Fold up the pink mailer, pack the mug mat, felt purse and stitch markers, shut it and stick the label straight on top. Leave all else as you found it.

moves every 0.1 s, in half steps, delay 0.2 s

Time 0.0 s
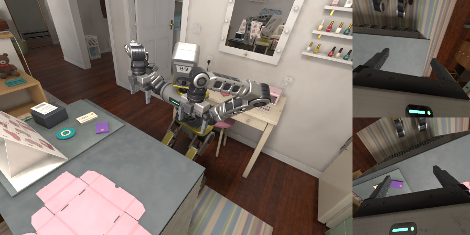C537 R466618437500600500573500432110e447579504 L527620391500600500573500432110e594587407

hold
R500496500 L500496500
R500486500e500486500 L500486500e500486500
R500472500e500470500 L500472500e500470500
R500460500e500460500 L500460500e500460500
R500450500e502458498 L500452500e498456502
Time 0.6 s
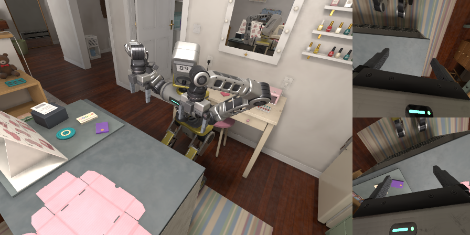C537 R466616437500600500573500432110e447578504 L527618391500600500573500432110e594586407

R500448500e502458498 L500448500e498456502
R500454500e502458500 L500452500e498458500
R500460500e500458500 L500458500e500460500
R500460500e500458500 L500460500e500458500
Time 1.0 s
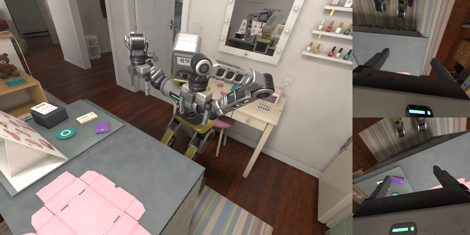C537 R466605437500600500573500432110e447569504 L527608391500600500573500432110e594576407

R500460500e498458500 L500460500e500458500
R500460500e498458500 L500462500e500458500
R500460500e500458500 L500460500e500458500
R500460500e500458500 L500458500e500460500
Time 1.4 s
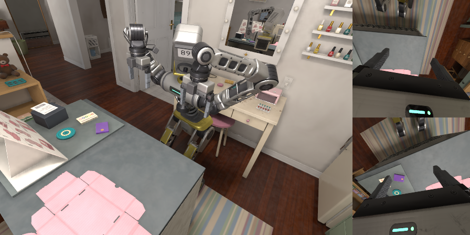C537 R466596437500600500573500432110e447560504 L527599391500600500573500432110e594567407

R500458500e500458500 L500458500e500460500
R500458500e500458500 L500460500e500458500
R500464500e498458502 L500466500e502460498
R500478500e496464502 L500476500e504468498
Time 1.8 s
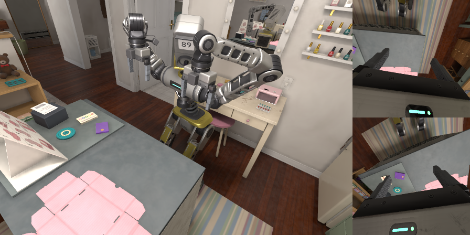C537 R466587437500600500573500432110e447551504 L527590391500600500573500432110e594558407

hold
R500498500
hold
hold
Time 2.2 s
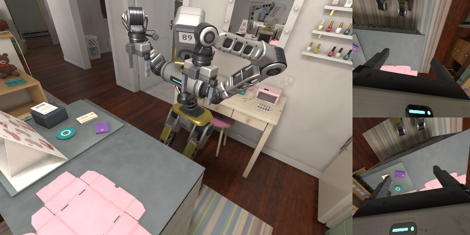C537 R466584437500600500573500432110e447544504 L527586391500600500573500432110e594552407

hold
B500500501
B498500511
B495500528
B491500545
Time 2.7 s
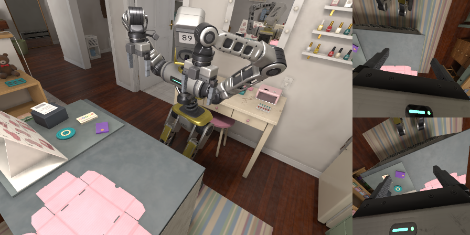C537 R466583437500600500573500432110e447545504 L527586391500600500573500432110e595552407

B489499556
R502500498 L504500502 B489499557
B491500550
B494500534
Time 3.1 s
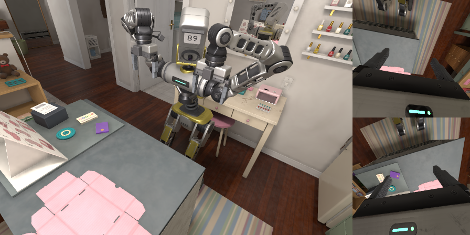C537 R475583432500600500581500441110e448545497 L542586393500600500581500441110e606552417

R498500500 L498500498 B497500515
L494498498
hold
L500500500
